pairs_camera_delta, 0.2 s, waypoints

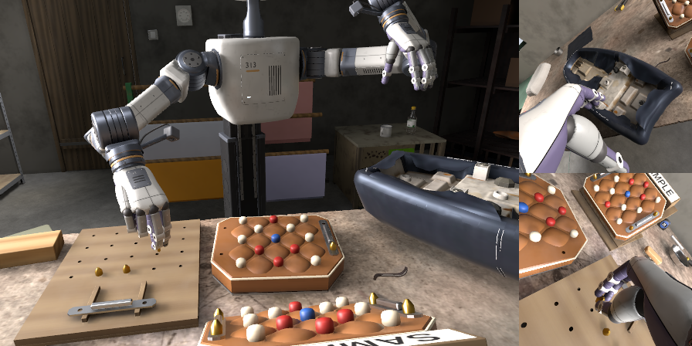R -189 122 680, 3 93 36, 58 28 -76, 4, tips 14 37 125, 24 54 126, 6 56 125, -10 41 60, -21 39 55. L 346 -222 893, 2 93 36, -38 -33 86, 96, tips 15 12 123, 21 -106 124, 4 -106 125, -13 -107 122, -28 -104 102. Base. Camera 436, -2 -93 -36

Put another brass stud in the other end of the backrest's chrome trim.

R: position x=+44 y=-25 z=+7 rotation rx=-0.2 ry=-6.1 rz=-2.4 grip=-4 thumb thumb_x=+1 thumb_y=+9 thumb_z=-3 index index_x=-1 index_y=-6 index_z=-2 middle middle_x=+0 middle_y=-3 middle_z=-2 ring ring_x=-1 ring_y=+1 ring_z=-1 little little_x=+0 little_y=+1 little_z=-1 | L: position x=+1 y=+1 z=+0
